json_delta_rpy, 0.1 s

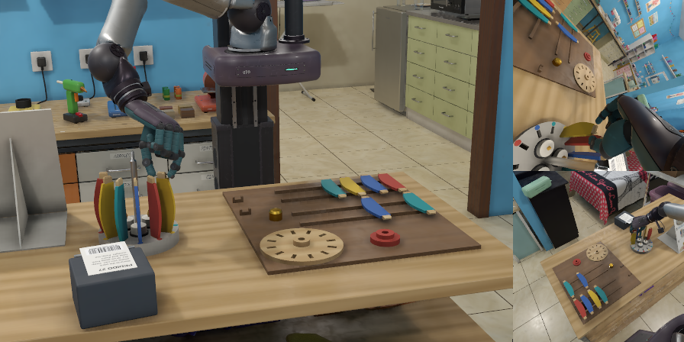R 647 -300 149, 32 -12 -94, 51 86 6, 13, tips 15 27 124, 15 67 125, 6 44 70, -10 41 63, -22 40 57. Base. Camera 1966 -395 561, -93 20 -30, 21 98 -3

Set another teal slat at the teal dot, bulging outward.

{"arm": {"position": {"x": 0.6, "y": 8.3, "z": 8.9}, "rotation": {"roll": 0.0, "pitch": 0.4, "yaw": 0.5}, "ring": {"ring_x": 0.0, "ring_y": -0.1, "ring_z": 1.3}}}
